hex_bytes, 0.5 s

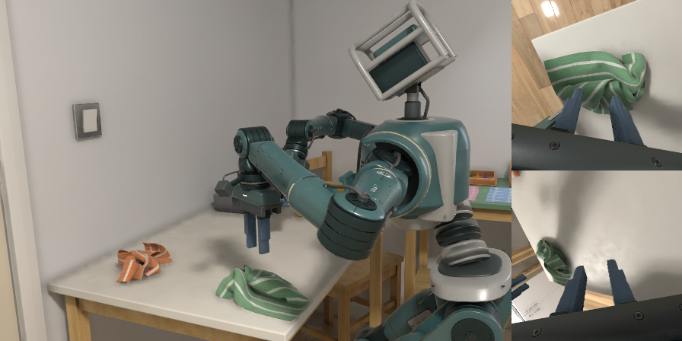R 67 327 1295, -25 83 -50, 41 56 72, 29. L -8 335 964, 1 100 0, -54 0 84, 36. Base. Camera 1237, -1 19 98, 100 4 0

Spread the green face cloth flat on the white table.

7A86F59668987FA7E4BC882E70E87080381477CABD800800800
